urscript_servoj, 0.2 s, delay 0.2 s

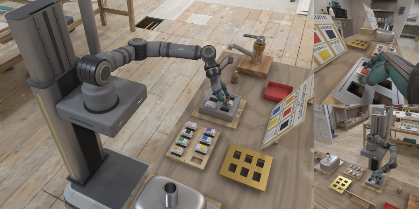R joints -89 98 -92 78 48 67 125, 528 242 60, 65 -2 -76, 0 -100 3, 15, tips 13 21 104, 13 60 106, 5 37 55. Torso joints 472. Base. Camera 671 -627 787, -36 66 -66, 89 45 -4
servoj([-1.5521, 1.7139, -1.6003, 1.3599, 0.8445, 1.1743, 2.1875])
rq_move(208)
set_thumb([0.013, 0.021, 0.104])
set_index([0.013, 0.060, 0.106])
set_middle([0.005, 0.037, 0.055])
set_torso([0.472])
set_base([0.000, 0.000, 0.0000])

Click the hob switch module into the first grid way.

servoj([-1.5518, 1.6894, -1.6117, 1.3684, 0.8363, 1.1815, 2.1666])
rq_move(201)
set_thumb([0.013, 0.018, 0.104])
set_middle([0.005, 0.037, 0.061])
set_base([0.000, 0.000, -0.0001])
